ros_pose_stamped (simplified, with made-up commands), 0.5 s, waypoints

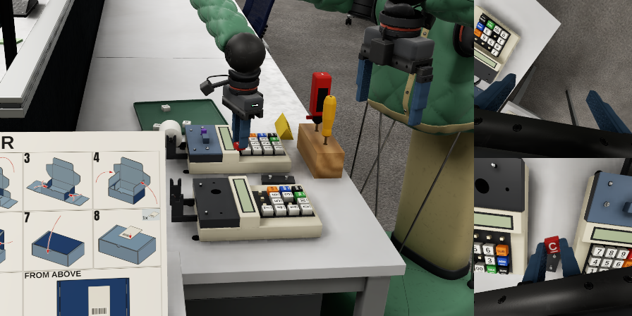R 713 42 121, 0 0 -100, -8 -100 0, 21. L 716 467 353, 0 0 -100, 0 100 0, 110. Base. Camera 1479 1145 711, -51 -74 -43, -84 55 5
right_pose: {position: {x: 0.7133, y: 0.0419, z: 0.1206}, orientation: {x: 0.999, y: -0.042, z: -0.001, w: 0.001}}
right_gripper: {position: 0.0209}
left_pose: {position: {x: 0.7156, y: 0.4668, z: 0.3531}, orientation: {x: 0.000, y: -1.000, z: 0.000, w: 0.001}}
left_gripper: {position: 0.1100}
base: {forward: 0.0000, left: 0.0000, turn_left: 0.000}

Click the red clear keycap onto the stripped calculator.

right_pose: {position: {x: 0.7284, y: 0.1476, z: 0.0934}, orientation: {x: 0.981, y: -0.194, z: 0.000, w: 0.001}}
right_gripper: {position: 0.0000}
left_pose: {position: {x: 0.7156, y: 0.4666, z: 0.3534}, orientation: {x: 0.000, y: -1.000, z: -0.001, w: 0.000}}
